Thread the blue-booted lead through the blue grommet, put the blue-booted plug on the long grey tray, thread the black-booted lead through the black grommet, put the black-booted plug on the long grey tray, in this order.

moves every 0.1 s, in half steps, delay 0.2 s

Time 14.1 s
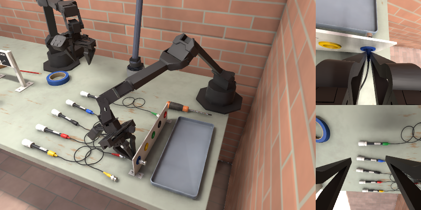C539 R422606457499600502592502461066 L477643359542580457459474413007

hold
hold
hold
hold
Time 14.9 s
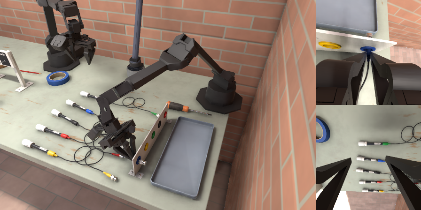C539 R422606457499600502592502461066 L477643359542580457459474412016

L494468491496500509500
L489442492501502516500
L489418494507504526500
L495396495516504534500
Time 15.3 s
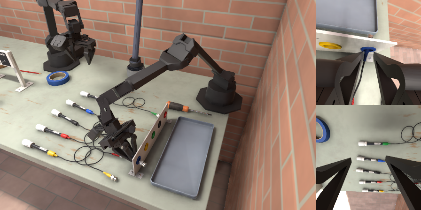C539 R422606457499600502592502461066 L477643359542580457459474412020

L502384492519504540520
L511388488524504543500
L519400485526504546500
L530420483526504546500
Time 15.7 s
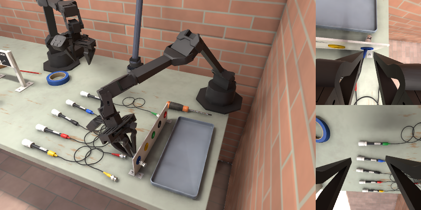C539 R422606457499600502592502461066 L477635360530589466459479411024

L538440481526502544500
L545456478526502544500
L541472477526504544500
L534488480526504544500
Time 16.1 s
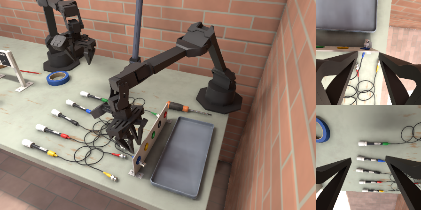C539 R422606457499600502592502461066 L481628358510598481461487409040

L523502486527502540500
L512514492524502535500
L505514497519502528500
L500514498514502521500
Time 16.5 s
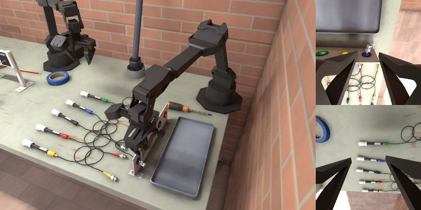C539 R422606457499600502592502461066 L487631355491600499460495408040

L500510498509500514500
L498502498506500509500
hold
hold
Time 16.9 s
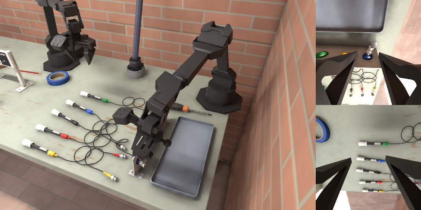C539 R422606457499600502592502461066 L487635355481598507460499408040

hold
L501486494497500504500
hold
hold
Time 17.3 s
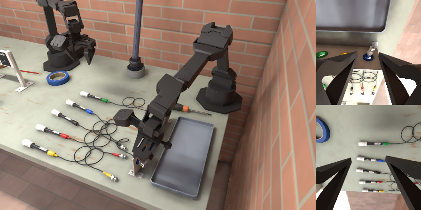C539 R422606457499600502592502461066 L487635355480598509460500408040

hold
hold
hold
hold
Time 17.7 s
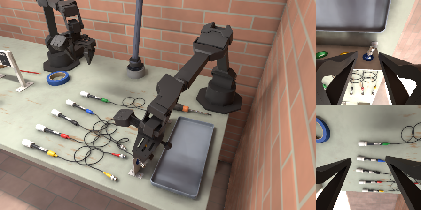C539 R422606457499600502592502461066 L487635355480598509460500408040

hold
hold
hold
hold
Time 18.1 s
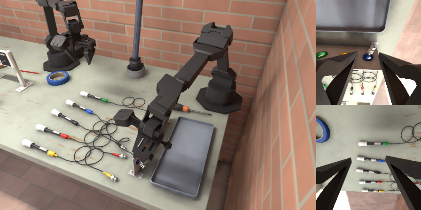C539 R422606457499600502592502461066 L487635355480598509460500408040

hold
hold
hold
hold
